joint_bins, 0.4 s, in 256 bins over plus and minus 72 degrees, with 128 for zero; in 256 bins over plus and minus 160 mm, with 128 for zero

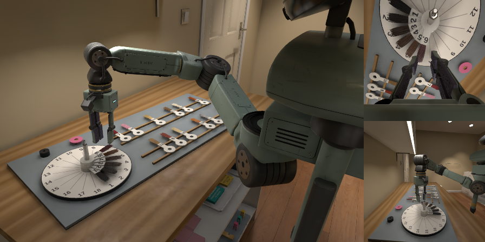R joints 46 108 -76 100 -67 98 -50, 700 69 88, -2 6 -100, 95 30 0, 30. Torso joints 574. Base. Camera 120 564 518, 46 -76 -45, -85 -53 3

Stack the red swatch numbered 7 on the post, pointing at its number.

133 124 126 113 122 136 38 64 128 128 128 128
